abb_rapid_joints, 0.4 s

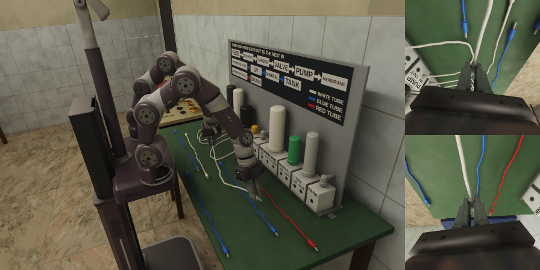R joints 22 8 37 104 -35 25 87, 383 -375 120, 8 -29 -95, 98 21 2, 13. L joints -31 23 16 110 -26 39 131, 386 65 120, 8 28 -96, -98 21 -2, 13. Torso joints 697. Base. Camera 3 -1020 759, 26 85 -46, 94 -34 -9
T_ROB_R: MoveAbsJ [21.7,7.6,36.9,104.0,-34.6,24.8,87.2], vmax, fine, tool0;
T_ROB_R: g_MoveTo 12.7;
T_ROB_L: MoveAbsJ [-31.0,23.1,15.8,109.7,-26.3,39.0,130.8], vmax, fine, tool0;
T_ROB_L: g_MoveTo 12.8;
Set_torso [696.6];
Set_base [0.0,0.0,0.0];

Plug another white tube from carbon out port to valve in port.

T_ROB_R: MoveAbsJ [7.0,3.8,35.6,107.4,-30.9,24.4,84.1], vmax, fine, tool0;
T_ROB_R: g_MoveTo 0.0;
T_ROB_L: MoveAbsJ [-21.6,18.1,15.7,114.1,-32.8,32.0,113.2], vmax, fine, tool0;
T_ROB_L: g_MoveTo 0.4;
Set_base [0.0,-0.1,0.0];
